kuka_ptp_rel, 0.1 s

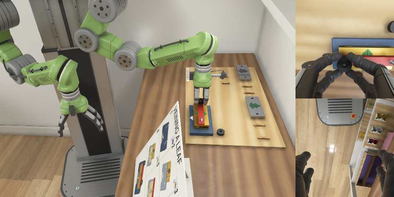R joints -45 -42 91 65 118 151 73, 316 38 92, 0 0 -100, 0 100 0, 126, tips 18 -74 147, 18 74 147, -18 74 147, -18 -74 147. L joints 65 -37 90 58 57 -145 158, 230 518 79, 0 0 -100, 97 -25 0, 8, tips 19 11 146, 18 -13 147, -18 -11 147, -18 9 147. Torso joints 636. Base. Camera 1057 242 755, -79 6 -61, 12 99 -7

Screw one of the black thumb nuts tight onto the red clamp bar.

L: PTP_REL {A1 -0.10, A2 0.71, A3 -1.29, A4 1.25, A5 1.21, A6 -1.65, A7 -10.07}
L: GRIP(0.0)
L: SET_thumb({thumb_x 0.0, thumb_y -5.0, thumb_z -1.9})
L: SET_index({index_x 0.0, index_y 6.7, index_z -3.4})
L: SET_middle({middle_x 0.0, middle_y 6.6, middle_z -3.5})
L: SET_ring({ring_x 0.0, ring_y -6.2, ring_z -3.4})
